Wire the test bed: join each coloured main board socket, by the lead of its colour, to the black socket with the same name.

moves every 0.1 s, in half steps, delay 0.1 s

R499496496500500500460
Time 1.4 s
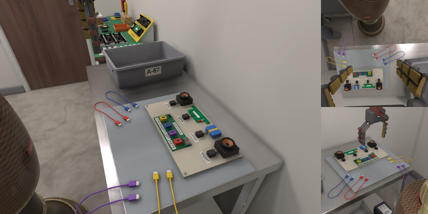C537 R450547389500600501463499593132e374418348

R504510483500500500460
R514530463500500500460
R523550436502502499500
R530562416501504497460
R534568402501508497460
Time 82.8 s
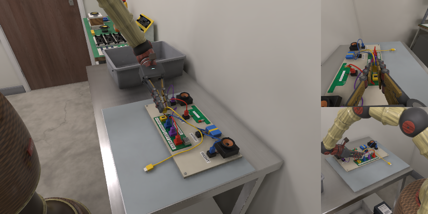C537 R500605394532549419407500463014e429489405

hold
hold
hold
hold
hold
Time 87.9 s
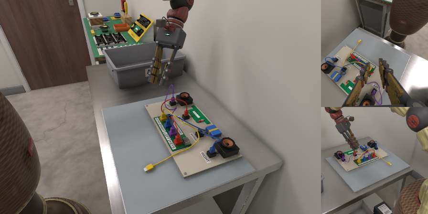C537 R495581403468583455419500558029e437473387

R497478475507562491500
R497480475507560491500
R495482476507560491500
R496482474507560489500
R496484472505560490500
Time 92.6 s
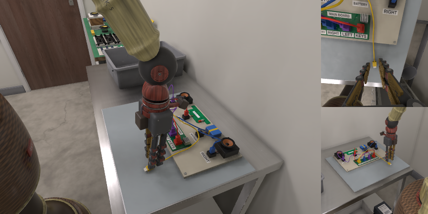C537 R493612342493600496550500414029e435458341

R507524506503498501500
R504528505
R501522502500500500471
R497516499499500498500
R498510501
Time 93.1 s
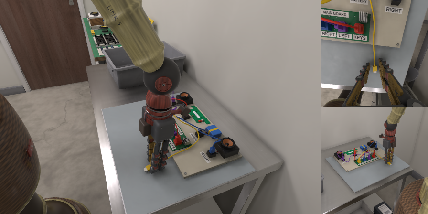C537 R494619342492600496551501414029e439463341

hold
hold
hold
hold
hold
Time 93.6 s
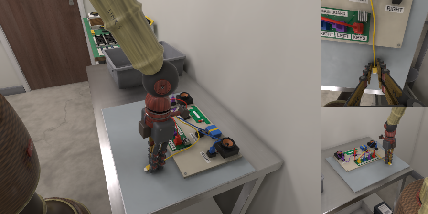C537 R494620342493600496551500414015e439464341

hold
R501466502
R506434504500498500500
R512408510501488497500
R514404514503476497500
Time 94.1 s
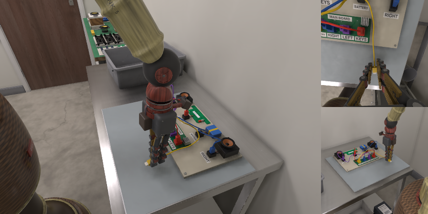C537 R495611343494600497553500415014e437460341

R514414514506460493500
R513434512510446492500
R512450508512440491500
R511456507512440493500
R507464508513440495500
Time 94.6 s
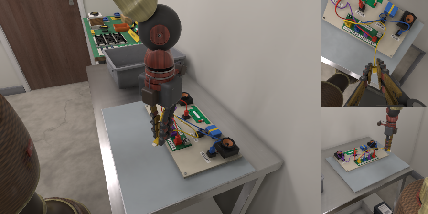C537 R499593346501600503584501446014e427448341

R507468508513438495500
R507472506514438497500
R508472505515440499500
R510476505515440499500
R509480507515438501500
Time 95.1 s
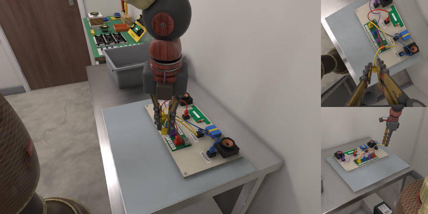C537 R502585348499599516600501499014e425445337

R509480507514438503500
R511482507515440505500
R509484507514440508500
R509486507514440508500
R510486509512440508500
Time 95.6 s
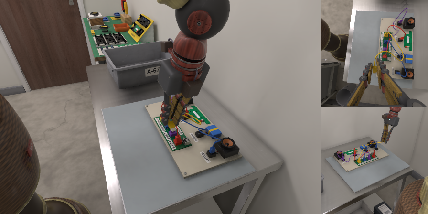C537 R505581350483595525584501554014e432451335

R511488511510440509500
R511490511509438512500
R511492511509440512500
R513492512507440512500
R511492513505440513500
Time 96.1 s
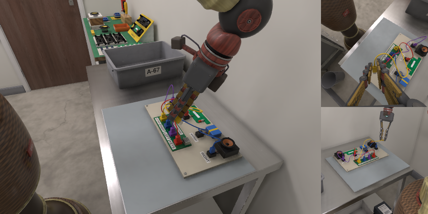C537 R509579352462591518542500591014e443462337

R511494513501440515500
R510496515501440515500
R511496517499440515500
R511496517497440514500
R511498517496438512500
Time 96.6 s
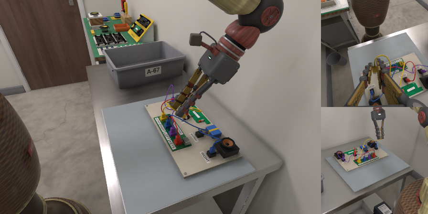C537 R513578356446584493487500599014e453477347

R511498517494438513500
R511500517492440514500
R509502518492440512500
R511502517491440510500
R511502517489438511500
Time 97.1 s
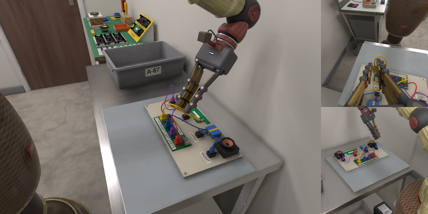C537 R517579361450576458435500576014e455488362

R511506517488438509500
R511508519488438507500
R513508518487438505500
R513512518486438503500
R515514518487440500500
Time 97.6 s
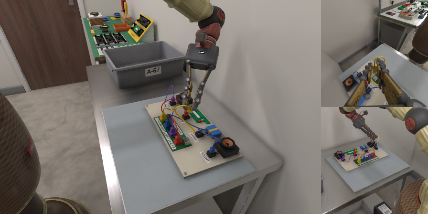C537 R520582366478566429404499529014e450487376

R517518517487440500500
R519522516487438499500
R523528517487440499500
R529540519490450497500
R533552520495464498500
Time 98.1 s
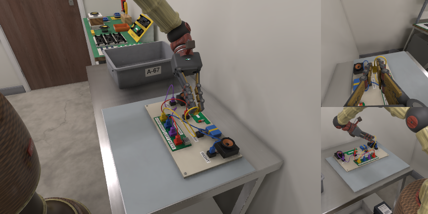C537 R526589371520556420403499475014e441482385

R526560514497480499500
R517554506
R506532500
R499508498
R497496497
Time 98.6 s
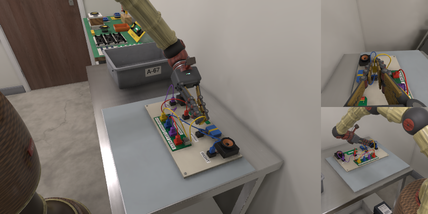C537 R532601374531554422407499463014e443492389

hold
hold
hold
R500498496
R500498494
